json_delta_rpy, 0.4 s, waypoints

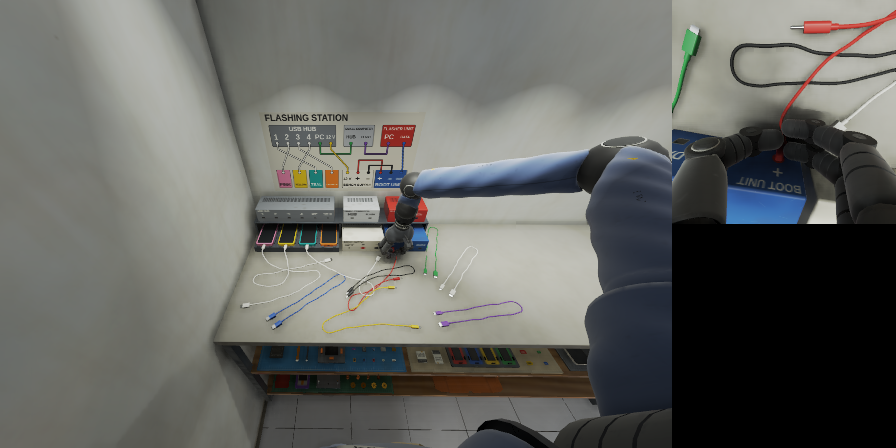R 763 -370 20, 7 -1 -100, 2 100 0, 0, tips 0 -12 158, 15 6 158, -15 10 160. Base. Camera 140 -20 760, 76 -11 -65, -15 -99 0

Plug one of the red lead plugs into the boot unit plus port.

{"arm": {"position": {"x": 2.4, "y": -0.1, "z": 0.2}, "rotation": {"roll": 0.0, "pitch": 0.1, "yaw": 0.0}, "grip": 0.12, "thumb": {"thumb_x": 0.0, "thumb_y": -9.8, "thumb_z": 0.6}, "index": {"index_x": 0.0, "index_y": 13.3, "index_z": 1.5}, "middle": {"middle_x": 0.0, "middle_y": 8.6, "middle_z": -0.1}}, "base": {"forward": -0.1, "left": 0.0, "turn_left": 0.0}}
